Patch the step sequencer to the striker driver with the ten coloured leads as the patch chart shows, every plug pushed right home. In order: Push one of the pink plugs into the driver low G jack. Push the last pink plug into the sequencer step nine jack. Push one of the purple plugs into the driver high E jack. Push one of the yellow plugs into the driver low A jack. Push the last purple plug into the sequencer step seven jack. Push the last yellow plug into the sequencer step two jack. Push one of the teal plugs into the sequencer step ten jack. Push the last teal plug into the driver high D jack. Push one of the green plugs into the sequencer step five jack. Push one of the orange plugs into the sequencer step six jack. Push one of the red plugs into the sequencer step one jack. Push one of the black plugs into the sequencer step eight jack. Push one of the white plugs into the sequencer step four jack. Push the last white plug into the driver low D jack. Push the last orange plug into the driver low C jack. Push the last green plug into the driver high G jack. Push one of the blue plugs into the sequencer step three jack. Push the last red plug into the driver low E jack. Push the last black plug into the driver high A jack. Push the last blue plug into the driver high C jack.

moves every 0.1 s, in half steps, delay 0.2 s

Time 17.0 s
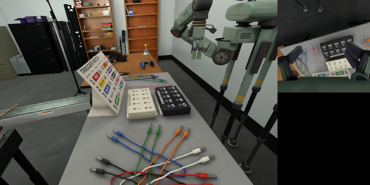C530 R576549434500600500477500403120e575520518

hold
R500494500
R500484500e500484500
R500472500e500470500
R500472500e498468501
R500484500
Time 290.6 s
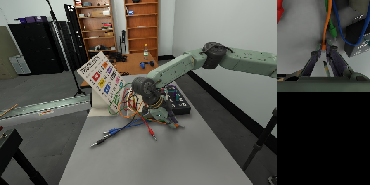C530 R532606363551585510526474593013e580541399

R500486500
R500468500
R500442500502498504500
R502428499502498510500
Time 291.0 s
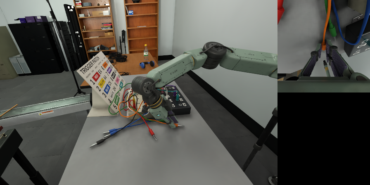C530 R532603363551585510526474593013e580539399

R503422501505498522500
R506430504504498531500
R507434506503496535500
R507438508504496537500
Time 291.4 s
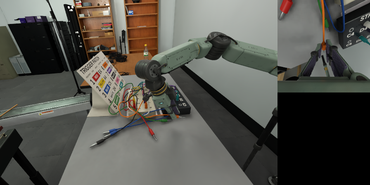C530 R533589364539591513528475593013e585527404

R506442509506496536500e544450545
R505444513506496536500e540468551
R504446516504496537500e541476553
R504448520503496535500e540478551
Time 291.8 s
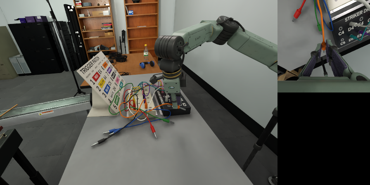C530 R534576365512597519531478593013e595515413

R505452522506496536500e540486551
R504454526506496536500e539492553
R505460528504496537500e540500555
R505464528504498537500e537508554
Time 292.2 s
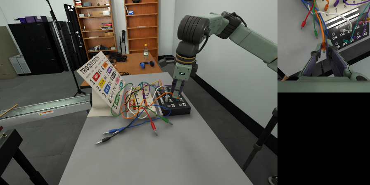C530 R535568369489597522533482593013e601512421

R504472531507498538500e535516555
R504478531506496536500e530524553
R503486533507496538500e529534555
R503494533506496536500e526544554
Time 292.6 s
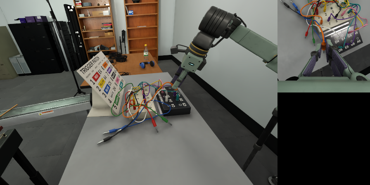C530 R536561375464590525535488593013e609513432

R502502532504496537500e527548552
R503510529505496539500e532540547
R504518526505496539500e536530541
R503526524507498538500
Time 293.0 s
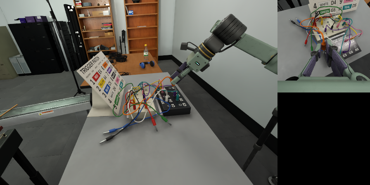C530 R537560382441576527534493594013e615522443

R503540523506498536500
R503552518506496536500
R503562512504496526500
R502566506502498516500
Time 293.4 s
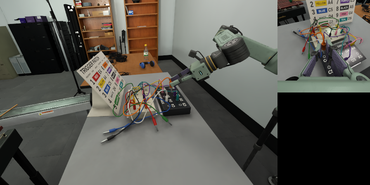C530 R538566387422556529534498594013e622527450

R502552504
R501536502
R500518500
R500510500500500500500
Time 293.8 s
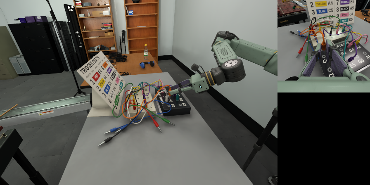C530 R538579388417547529532500595013e622536453

hold
hold
hold
hold
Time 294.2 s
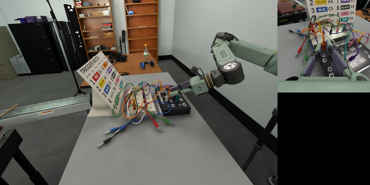C530 R538580388417547529532500595013e622536453

hold
hold
hold
hold
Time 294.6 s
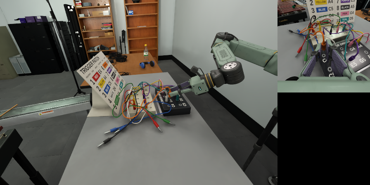C530 R538580388417547529532500595013e622536453

hold
hold
hold
R500512500500500504500
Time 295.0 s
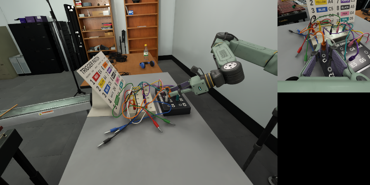C530 R538580388417547529532500595013e622536453

R502524499499500509500
R502532499499500507500
R502528499
R500528500
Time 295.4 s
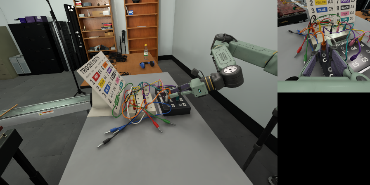C530 R538584388415544529532501595013e621540453

R500526500499500498500
R498522501497502486500e498498501
R498512501491502473500e505484502
R500506500489500463500
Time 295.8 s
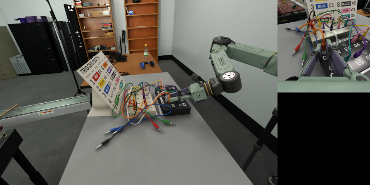C530 R538589388415545528532501595013e620542453

R500506500486500460500
R500506500487500458500
R500506500489500461500
R500510500491500473500
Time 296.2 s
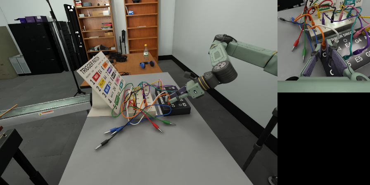C530 R538590388429566524534501594013e621539453

R500520500
R500528500
R500534500
R500530500
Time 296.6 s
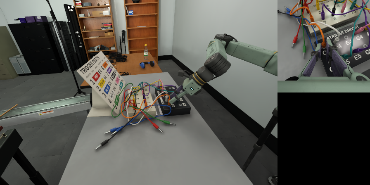C530 R538590388439576521534501594013e621538453

R500522500
hold
hold
hold
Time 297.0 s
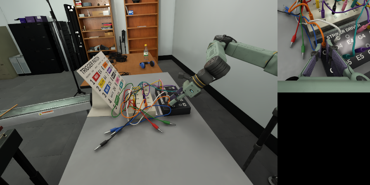C530 R538593388438576521534501594013e620540453

hold
R500510500499500498500
R499502498500500500510
R499498498500500500508
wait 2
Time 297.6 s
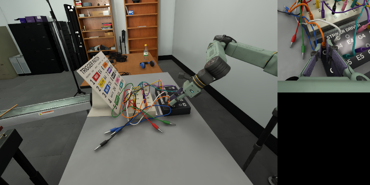C530 R538593388438576521534501594018e620540453

R503498501
R510488498
R521474494
R534458488
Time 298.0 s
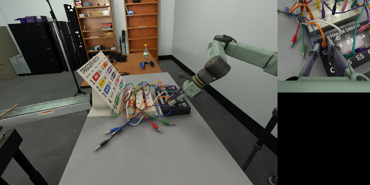C530 R538591388438576521534501594022e621539453

R542448487
R539444489
R530442490499500498500
R520424490501500491500
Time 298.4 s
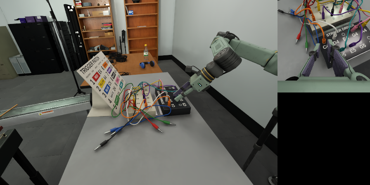C530 R546582385438576521534501594021e624534453

R513404488499502481525
R495400483498504462500
R480410478495504446500
R462428470494504438500
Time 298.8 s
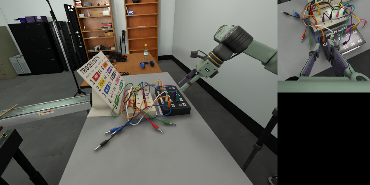C530 R549564383449583521535498594026e622525449

R453450463494506438500
R444486458496506437500
R441516455497504439472
R440550458496504441500e406528374
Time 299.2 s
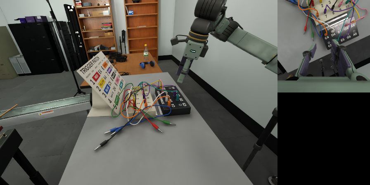C530 R541553377485597517535489593046e609518435

R446572462497504445500e429518371
R459572473498504458500e452508392
R471562482499504470500e469506413
R481556490498504479500e477508432
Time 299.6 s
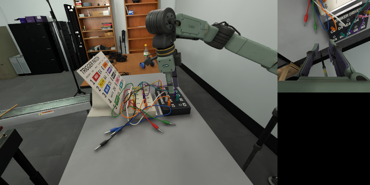C530 R529565368531594513530478593021e588522404

R482558492499502481500e481512426
R482572492499502481500e476530425
R484592492499502481500e474552426
R490596496500500485500e479560453
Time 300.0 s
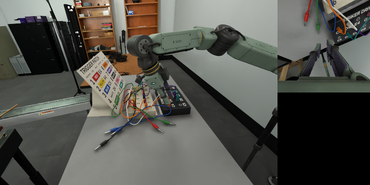C530 R525575366544589511528475593018e584524393

R495584498e485550491
R498558501500500500500e493532514
R500538500
R498522501
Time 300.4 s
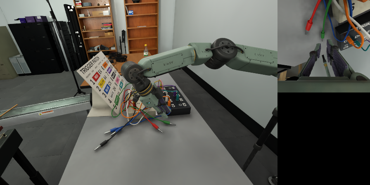C530 R524594366552585510526473593018e579536384

R500510500
hold
R500500500
hold
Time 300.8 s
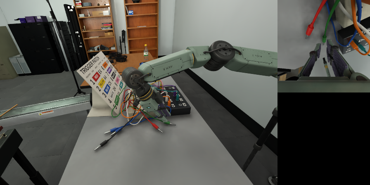C530 R523597366551585510527473593018e578538384

hold
hold
R503506501503502507500
R505512502504502516500
R509512505506502519500
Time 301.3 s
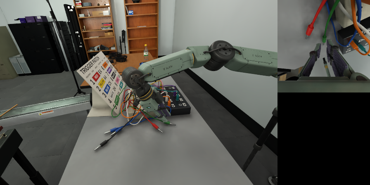C530 R523598366550586510528473592018e579536386

R509512505505502517500e516472550
R503518507503502512500
R499524507
R497522508
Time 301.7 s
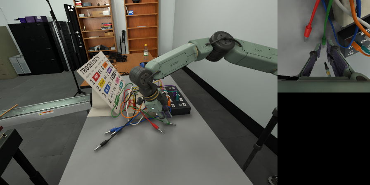C530 R525601367540591513532473591018e582530395

R500518504
R500512504
R501508502
hold
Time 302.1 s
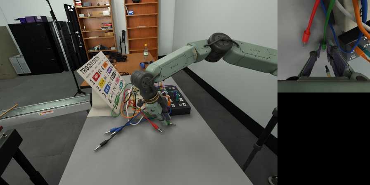C530 R525604368540591513532473591018e582532396

hold
R500500500500500500482
hold
hold
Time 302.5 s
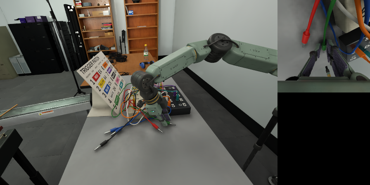C530 R525605368540591513532473591018e582532396

hold
hold
hold
hold
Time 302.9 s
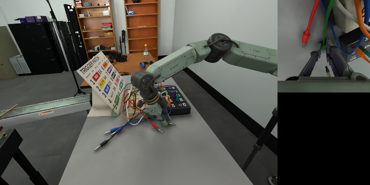C530 R525605368540591513532473591013e582532396

hold
R512486502
R526470505
R547456509e528454547
R567452512e537454565
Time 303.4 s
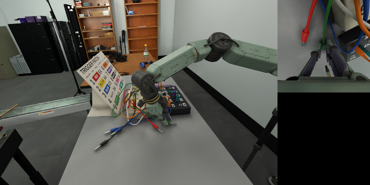C530 R526604368540591513532473591013e582531397

R586452515e545456579
R596454517e548472586
R592458514e543492584
R579464513e536506572
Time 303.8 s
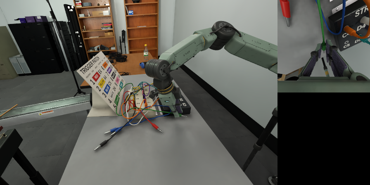C530 R541594370538591513532474591013e590521409

R563472511e529500551
R547480509
R526488505
R509496501
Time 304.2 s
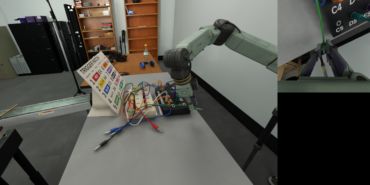C530 R556587372539591513532474591013e598520423

hold
hold
R496484500
R491466499
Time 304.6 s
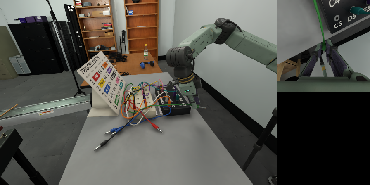C530 R558587373540591513532473591013e600518425

R483442500501500502500
R476426503502500504500
R465408505502500510500e503486490
R460400508503500518500e507482491
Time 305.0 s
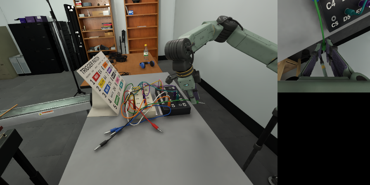C530 R555576373538591513532474591013e601515423

R456396514505500528500e519468492
R456394518505502535500e520468496
R458398524507502538500e525468503
R458404530509502539500e526472505
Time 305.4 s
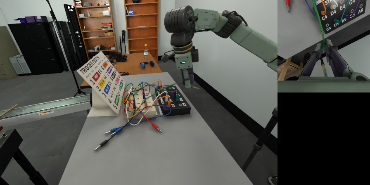C530 R546555375522596515537477590013e603510421

R461414537509502539500e524480512
R465422542509504539500e523490521
R471436551511504539500e529494529
R477450555513504538500e534496536
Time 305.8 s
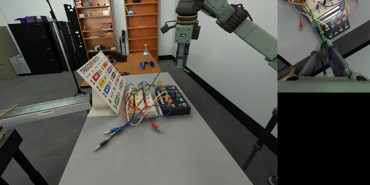C530 R539537383495598521545483588013e608505423

R485468560513504538500e545496547
R495484562513506538500e545512557
R503504566513506538500e545530568
R507520566513506538500e552534570
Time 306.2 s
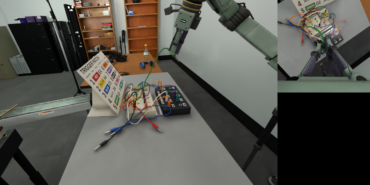C530 R536529395471590531551487585013e617506432

R514540568515506537500e563532570
R522554565514508535500
R527574562516508534500
R528586558516508534500
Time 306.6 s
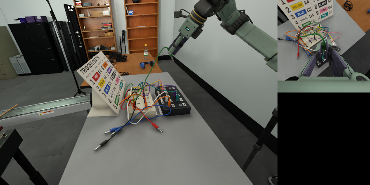C530 R538535407452578541557492582013e625511443

R530596548515508533500
R529600540515508531500
R529604534512508525500
R526602528510506520500
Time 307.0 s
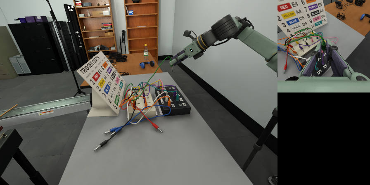C530 R545555419437557553563498577013e641521456

R521592520507504512500
R516576513
R509556507501502502500
R504536505
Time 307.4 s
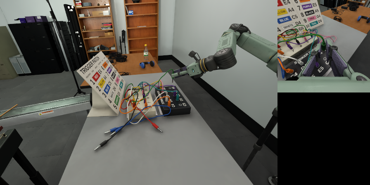C530 R549574423433547558565500576013e642529459

R503520501
R500508500
hold
hold
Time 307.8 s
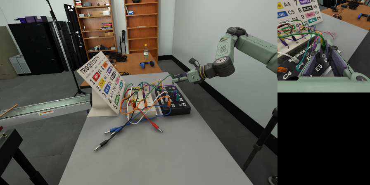C530 R550579423434547558566500575013e641531460

hold
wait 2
R500512500499502503500
R500522500500502504500
R500530500
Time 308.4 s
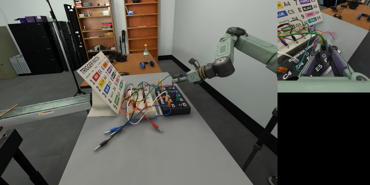C530 R550580423434547558566500575013e641532460

R500528500
R500528500
R500526500497500499500
R501520502492500490500
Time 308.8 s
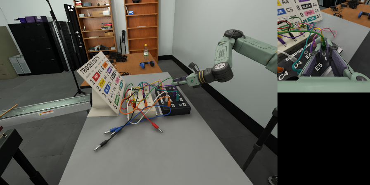C530 R550586423433546559566501575013e639535460

R500514500484500481500
R500508500479500474500e517494504
R500506500475500471500
R498506501475500469500
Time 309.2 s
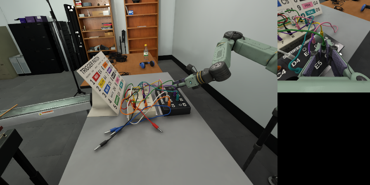C530 R550589424438555555567501574013e640537461

R498506501475500471500
R499510498484500481500
R501518497
R501526497
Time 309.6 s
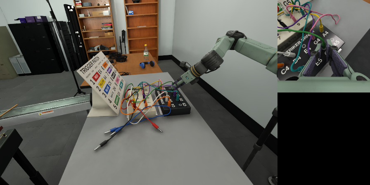C530 R549590424450574545567501574013e642536462

R500530500
R500532500
R500526500497500497500
hold
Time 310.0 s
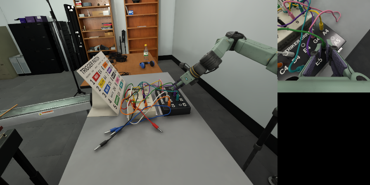C530 R549593424451575544567501574013e642538462

hold
R500508500499500498500
R500500500500500500510
R500498500500500500508
hold
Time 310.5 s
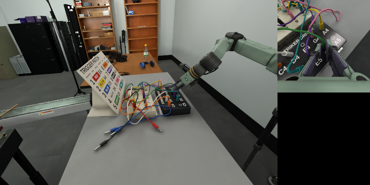C530 R549593424450575544567501574013e642538462

hold
R499498498
R508488493
R517474484
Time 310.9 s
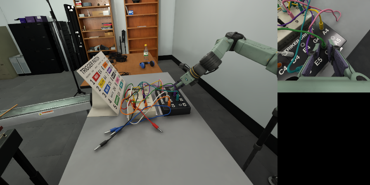C530 R549593424450575544567501574023e642538462

R530458477
R534450473
R531452475
R527454476
